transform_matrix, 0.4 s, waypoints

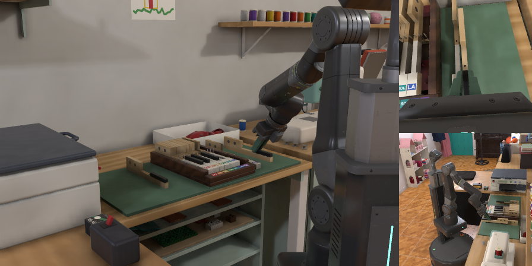R 504 146 73, 46 37 -81, 63 -77 0, 11. Base. Camera -905 351 469, 97 0 -24, 0 -100 0
matrix: 0.623 0.634 0.459 0.504 0.512 -0.774 0.374 0.146 0.592 0.002 -0.806 0.073; gripper: 0.011
base: 0.000 0.000 0.000

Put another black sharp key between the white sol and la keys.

matrix: 0.620 0.634 0.462 0.499 0.511 -0.773 0.376 0.189 0.596 0.002 -0.803 0.135; gripper: 0.000
